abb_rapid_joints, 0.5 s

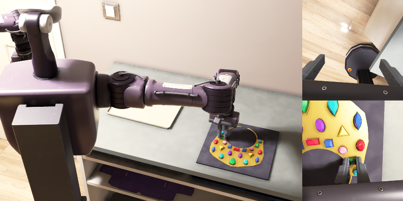R joints 85 103 -109 91 -67 1 99, 276 -598 30, 0 1 -100, 36 93 1, 13. L joints 123 39 -123 106 -72 21 153, 477 193 200, 0 0 -100, 0 -100 0, 110. Torso joints 780. Base. Camera -1090 -348 1320, 78 2 -63, 0 -100 -3
T_ROB_R: MoveAbsJ [85.1,102.8,-108.6,91.1,-66.6,0.9,99.5], vmax, fine, tool0;
T_ROB_R: g_MoveTo 12.9;
T_ROB_L: MoveAbsJ [123.0,38.9,-123.5,105.7,-72.2,21.1,152.7], vmax, fine, tool0;
T_ROB_L: g_MoveTo 110.0;
Set_torso [780.1];
Set_base [0.0,0.0,0.0];

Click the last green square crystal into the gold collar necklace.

T_ROB_R: MoveAbsJ [84.2,101.5,-110.3,89.7,-64.0,1.6,99.6], vmax, fine, tool0;
T_ROB_R: g_MoveTo 0.3;
T_ROB_L: MoveAbsJ [122.9,38.5,-123.4,105.4,-72.2,21.2,152.7], vmax, fine, tool0;
